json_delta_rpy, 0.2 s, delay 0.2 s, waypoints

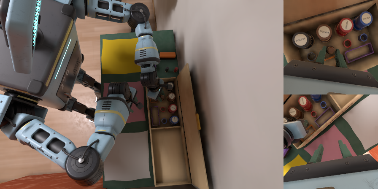R 406 -64 153, 25 -4 -97, -14 -99 0, 50. L 542 44 47, 41 -10 -90, -23 -97 0, 30. Base. Camera 491 -236 1039, -6 26 -96, 97 23 0

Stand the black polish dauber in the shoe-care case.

{"right": {"position": {"x": 0.8, "y": 0.3, "z": -0.7}}, "left": {"position": {"x": 0.5, "y": 0.4, "z": 7.3}, "rotation": {"roll": 0.0, "pitch": 0.5, "yaw": 0.0}}, "base": {"forward": 0.2, "left": 0.6, "turn_left": 0.0}}
